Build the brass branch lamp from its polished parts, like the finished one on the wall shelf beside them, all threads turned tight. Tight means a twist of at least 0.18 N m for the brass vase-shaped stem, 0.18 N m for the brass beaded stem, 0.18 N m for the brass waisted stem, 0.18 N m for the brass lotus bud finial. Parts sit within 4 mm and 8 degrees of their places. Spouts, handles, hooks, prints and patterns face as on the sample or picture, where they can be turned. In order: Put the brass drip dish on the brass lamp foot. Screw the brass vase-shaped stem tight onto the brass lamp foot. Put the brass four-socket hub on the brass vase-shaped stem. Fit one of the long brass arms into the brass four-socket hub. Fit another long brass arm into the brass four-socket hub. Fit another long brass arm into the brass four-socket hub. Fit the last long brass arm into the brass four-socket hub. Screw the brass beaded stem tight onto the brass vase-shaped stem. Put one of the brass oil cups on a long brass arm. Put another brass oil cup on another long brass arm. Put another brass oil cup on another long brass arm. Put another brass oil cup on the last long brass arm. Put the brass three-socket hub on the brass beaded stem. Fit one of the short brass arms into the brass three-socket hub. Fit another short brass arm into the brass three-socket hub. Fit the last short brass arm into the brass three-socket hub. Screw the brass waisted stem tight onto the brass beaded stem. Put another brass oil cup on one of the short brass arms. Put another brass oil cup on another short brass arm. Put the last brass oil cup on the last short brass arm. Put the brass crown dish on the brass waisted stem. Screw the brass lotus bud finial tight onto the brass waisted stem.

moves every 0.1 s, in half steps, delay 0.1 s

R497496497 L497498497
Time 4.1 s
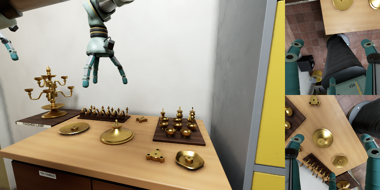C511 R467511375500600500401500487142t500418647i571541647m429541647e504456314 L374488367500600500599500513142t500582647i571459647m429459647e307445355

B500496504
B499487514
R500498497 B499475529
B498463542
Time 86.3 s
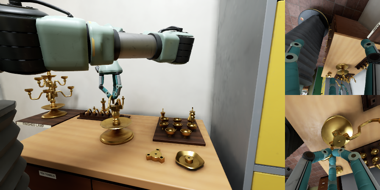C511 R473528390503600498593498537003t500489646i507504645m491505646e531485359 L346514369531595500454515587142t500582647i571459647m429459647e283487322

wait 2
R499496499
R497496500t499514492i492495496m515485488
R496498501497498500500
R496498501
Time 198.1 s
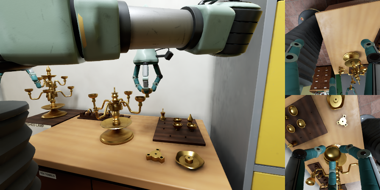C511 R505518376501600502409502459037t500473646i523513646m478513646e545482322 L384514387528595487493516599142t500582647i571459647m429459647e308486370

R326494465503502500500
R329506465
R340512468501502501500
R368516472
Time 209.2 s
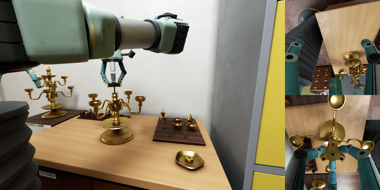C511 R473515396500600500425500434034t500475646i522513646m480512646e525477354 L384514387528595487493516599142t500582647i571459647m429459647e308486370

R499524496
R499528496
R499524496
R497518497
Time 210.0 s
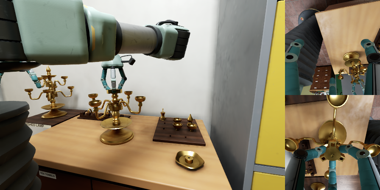C511 R473521396500600500425500434034t500475646i522513646m480512646e526482354 L384514387528595487493515599142t500582647i571459647m429459647e308486370

Rt500511496i486491494m513492494
R499498499t500501500i499500500m501500500
Rt500499500i501501500m499501500
Rt500498500i502501500m498501500
R497492497t500497500i503501500m497501500
R497484497
R499464496
R499450496m497502500
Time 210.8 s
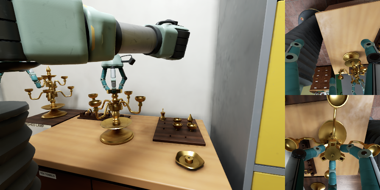C511 R473521396500600500425500434042t500470646i526515646m476514647e526481354 L384514387528595487493516599142t500582647i571459647m429459647e308486370

R499448496t500499500i500501500
R497458497
R499472499t500499500i501501500
Rt500499500
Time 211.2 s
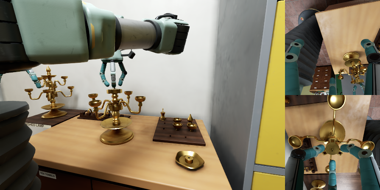C511 R473514396500600500425500434045t500469646i526515646m473515647e525477354 L384514387528595487493515599142t500582647i571459647m429459647e308486370

R499492499
hold
hold
B500500504
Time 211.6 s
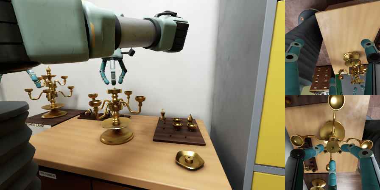C511 R473513396500600500425500434047t500469646i527516646m473515647e525476354 L384514387528595487493516599142t500582647i571459647m429459647e308486370

B500500518
B500501537
B500501554
B500502563
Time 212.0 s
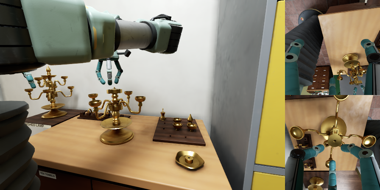C511 R466513400500600500429500429047t500469646i527516646m473515647e521476359 L377513385528595489487515598142t500582647i571459647m429459647e304486366

B501502565
B501502559
B500501547
B499500529
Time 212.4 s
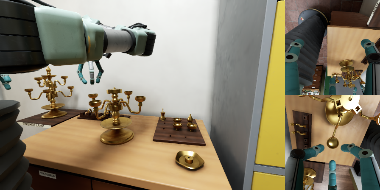C511 R442513409500600500443500418047t500469646i527516646m473515647e505476378 L358514379531595494470516594142t500582647i571459647m429459647e290486347

hold
hold
hold
hold
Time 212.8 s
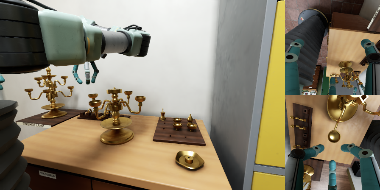C511 R439513410500600500445500416047t500469646i527516646m473515647e500476383 L355513377531595495467515593142t500582647i571459647m429459647e287486341

hold
hold
hold
hold
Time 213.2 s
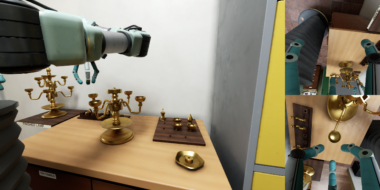C511 R439513410500600500445500416047t500469646i527516646m473515647e500476383 L355514378531595495467516593142t500582647i571459647m429459647e287486341

hold
hold
hold
hold
R496502501500502500500t500507500i494496500m507496500
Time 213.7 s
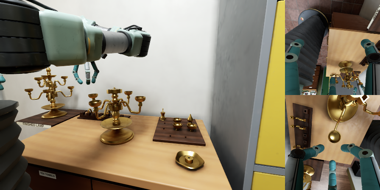C511 R439513410500600500445500416047t500469646i527516646m473515647e500476383 L355514378530595495467515593142t500582647i571459647m429459647e287486341

R493508510500506500500t500512500i490494500m510494500
R483526532500516500500t500508500i493496500m507496500
R472544558499526501500t500506498i492495497m509495497
R460566586499536501500t500502500i498499500m503499500
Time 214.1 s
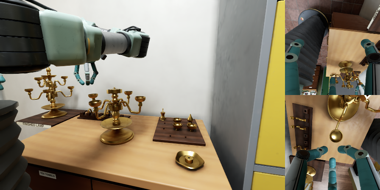C511 R438515413500600500442500418028t500478646i520511646m481511647e499477384 L355513378530595495467515593142t500582647i571459647m429459647e287486341

R450582606497546503500t500506498i493496497m507496497
R446594618499550501500t500512495i486492493m514492492
R443600624499554501500t500501500i499499500m502499500
R443602627499556501500t500503499i495497498m505497498
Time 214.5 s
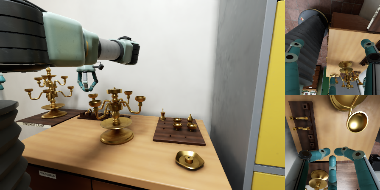C511 R431527428499600498425498433006t500488643i509505642m492505642e490483389 L355514378530595495467515593142t500582647i571459647m429459647e287486341

R444600625499556501500t500493504i508505505m491505505
R447594617499552501500
R452586607499548501500
R458578590500540500500
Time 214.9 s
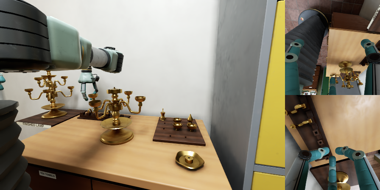C511 R422542447497600496410496457019t500482646i515509646m485508646e472491395 L355514378530595495467515593142t500582647i571459647m429459647e287486341

R466566572500534500500
R475554553500526500500
R485538531
R491522514
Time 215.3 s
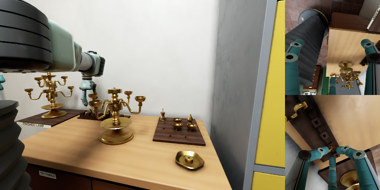C511 R417552459496600496404495473022t500481647i517510647m484509646e452494397 L355514378530595495467515593142t500582647i571459647m429459647e287486341

hold
hold
R502498493
hold
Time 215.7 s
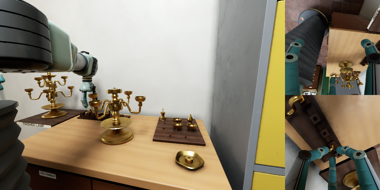C511 R416555461496600496403495475022t500481647i517510647m484509646e443494396 L355514378531595495467515593142t500582647i571459647m429459647e287486341

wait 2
R502502490501502499500
R502508490
R500524489501504499500
R500534489
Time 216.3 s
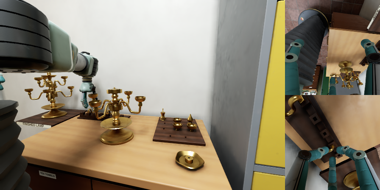C511 R416555461497600496403496476022t500481647i517510647m484509646e444495396 L355514378531595495467516593142t500582647i571459647m429459647e287486341

R500538489
R502532490t500505500i496498500m503498500
R500522492t500506500i496497500m504498500
Rt500506500i495497500m504498500
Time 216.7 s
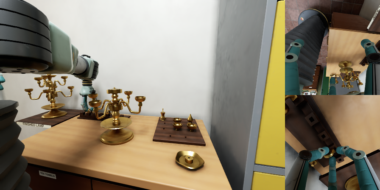C511 R416561461497600497403496477019t500483647i515509647m485509647e444498396 L355514378531595495467516593142t500582647i571459647m429459647e287486341

R500502492t500506500i495497500m504498500
Ri495497500m504498500
Rt500502499i499499499m501499499
Rt500506496i494496496m507496496
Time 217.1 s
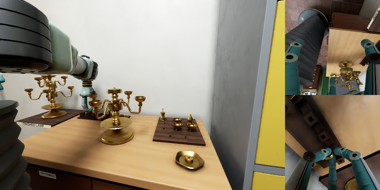C511 R416562461497600497403496477009t500488648i510506647m488507647e443499396 L355514378531595495467515593142t500582647i571459647m429459647e287486341

Ri494497496
Rt500507497m507495496
R503494492
R503488492t500507497i496498499m508494496
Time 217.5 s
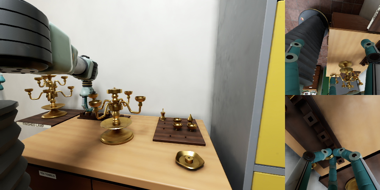C511 R416562461497600497403496477005t500489646i508504645m490507646e443499396 L355514378531595495467515593142t500582647i571459647m429459647e287486341

R505470490t500508496i495497498m509493495
R508450485500498500500t500509496i494496497m510492494
R521426473500496500500t500510495i493496496m511491493
R534410457500492500500i492496495m512491492
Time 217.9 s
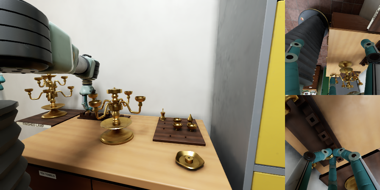C511 R416559460497600497403496476004t500490646i507504645m490507646e445498396 L355514378531595495467516593142t500582647i571459647m429459647e287486341

R555404438501488501500t500511494i491495495m513490491
R573404419501484501500t500512493i490495494m514489490e643476490
R589404404500480503500t500513493i489494494m515489490
R601404391499476501500i488494493m516488489
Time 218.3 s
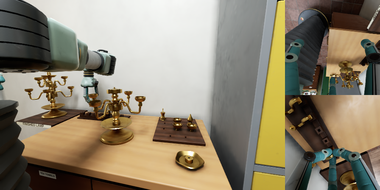C511 R424545452497600497404496471004t500490646i507504645m490506646e464494396 L355514378531595495467516593142t500582647i571459647m429459647e287486341

R609402383499474501500
R612402377499472501500i489494493m515488489
R614400376499472501500
R615400374499472501500
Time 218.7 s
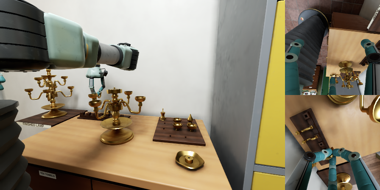C511 R440531436496600497409495459004t500490646i507504645m490506646e488489390 L355514378531595495467516593142t500582647i571459647m429459647e287486341

R614400376499472501500
R615400377499472501500
R610408380499472501500i490495494
R604420388499474501500
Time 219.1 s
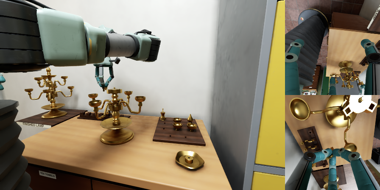C511 R457516418496600497416495446004t500490646i507504645m490506646e509481378 L355514378531595495467516593142t500582647i571459647m429459647e287486341

R587442403499476501500
R565470426499482501500
R543492449499488501500
R522506471
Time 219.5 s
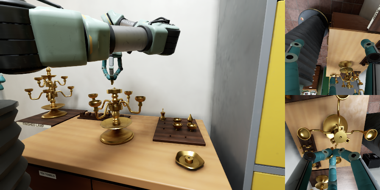C511 R471508404496600496423494437004t500490646i507504645m490506646e522476365 L355513377530595495467515593142t500582647i571459647m429459647e287486341

hold
R502504493
hold
Rt499513493i490495495m515487489
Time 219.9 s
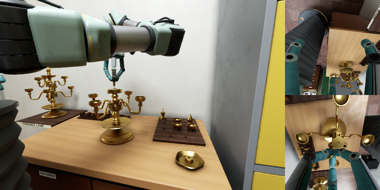C511 R473510402496600495424494436004t500490646i507504645m490506646e525477362 L355514378530595495467516593142t500582647i571459647m429459647e287486341

hold
hold
R499498499
R497498500500498500500t499512493i492496495m514487489
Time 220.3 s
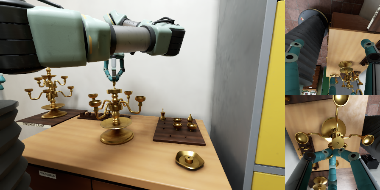C511 R473510402495600495424494436004t500490646i507504645m490506646e525478362 L355514378530595495467515593142t500582647i571459647m429459647e287486341

R499500501t499512494i492496496
R499502501503496500500t499512494i493497496m514488490
R499506501t499512494
R500508500t499512493
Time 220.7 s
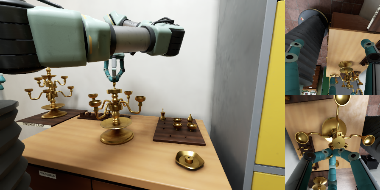C511 R473511402496600496425494435004t500490647i507504645m490505646e525478362 L355514378530595495467515593142t500582647i571459647m429459647e287486341

R499508499500498500500
R497510497t499512494i494497497m513488490
R497514497
R497520497t499512493m514488489
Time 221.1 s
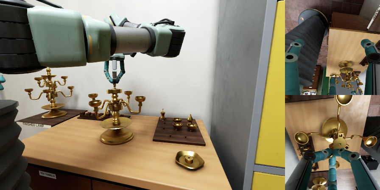C511 R473512402495600496425494434004t500490646i507504645m490505646e525479362 L355514378530595495467515593142t500582647i571459647m429459647e287486341

R499520496t499512493
R499518496
Rt499512494
Rt499513493i493496496m515487489
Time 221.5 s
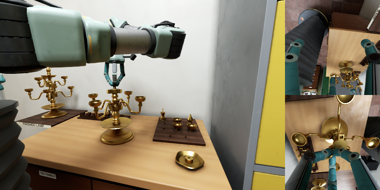C511 R473516402496600496425494434004t500490646i507504645m490505646e525480361 L355514378530595495467515593142t500582647i571459647m429459647e287486341

Rt499513493
Rt499513493
Rt499513493i494497497
Rt499513493
Rt499510495i496497498m512490492
Rt500503498i498499499m504497497
Rt500499500i501500500m499500500
